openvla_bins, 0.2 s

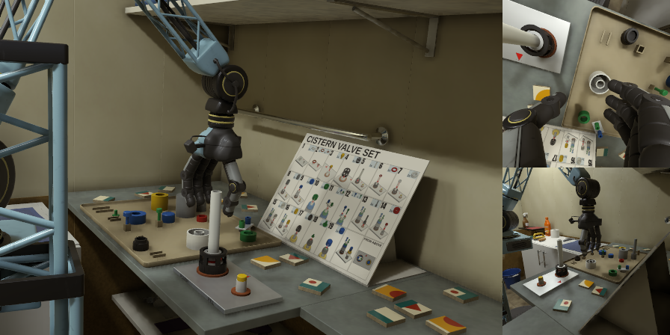R -87 79 1243, -10 97 21, -72 -22 66, 71, tips 0 -48 176, 30 46 178, 0 46 179, -30 46 178. Base. Camera 447, 6 -98 -19

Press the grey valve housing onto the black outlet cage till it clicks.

117 123 161 129 116 127 120 128 128 128 128 128 128 128 128 128 128 128 128 128 128 128
